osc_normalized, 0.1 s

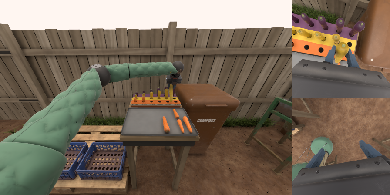R 426 -606 294, 0 0 -100, 0 -100 0, 110. L 969 -28 186, 46 9 -88, 20 -98 0, 34. Base. Head 12 27. Camera 149 14 499, 87 19 -46, 21 -98 -1

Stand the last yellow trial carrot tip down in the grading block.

[0.000, 0.000, 0.000, 0.000, 0.000, 0.000, -1.00, 0.060, -0.048, 0.031, 0.020, -0.105, -0.001, 0.46, 0.000, 0.000, 0.000, 0.000, 0.000]
